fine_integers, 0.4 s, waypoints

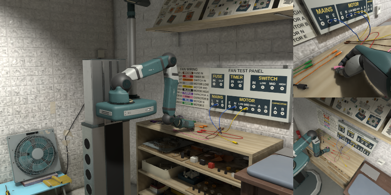R 103 530 11, -46 72 -52, 84 54 0, 1, tips 16 34 124, 16 57 126, 6 44 69. Base. Camera 1189 -856 457, -73 67 -14, 68 74 -1
10302,53029,1122,-10393,-19070,-5884,143,1621,3400,12418,1598,5676,12582,601,4410,6864,0,0,0

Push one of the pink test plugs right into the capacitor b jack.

10560,52760,2887,-10482,-19034,-5932,0,1603,4046,12226,1696,4962,12376,602,4416,6589,-4,0,6
